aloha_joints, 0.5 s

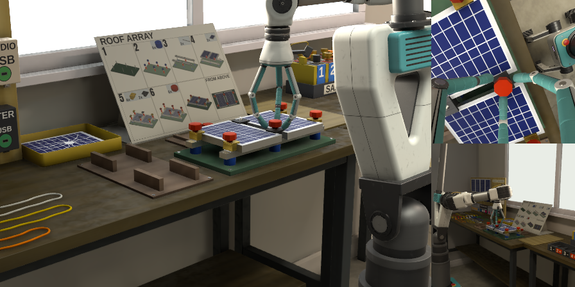R joints 116 50 -105 112 -79 85 115, 467 -156 71, 0 0 -100, -58 81 0, 38, tips 0 -25 200, 22 13 200, -22 13 200. Torso joints 254. Base. Camera -685 1087 525, 71 -64 -29, -67 -74 0
[2.026, 0.870, -1.835, 1.956, -1.381, 1.488, 2.002, 0.22, 0.000, -0.025, 0.200, 0.022, 0.013, 0.200, -0.022, 0.013, 0.200, 0.254, 0.000, 0.000, 0.000]

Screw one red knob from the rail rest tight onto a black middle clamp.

[1.955, 0.871, -1.769, 1.946, -1.412, 1.522, 0.737, 0.22, 0.000, -0.024, 0.200, 0.022, 0.013, 0.200, -0.022, 0.013, 0.199, 0.259, 0.000, 0.000, 0.000]
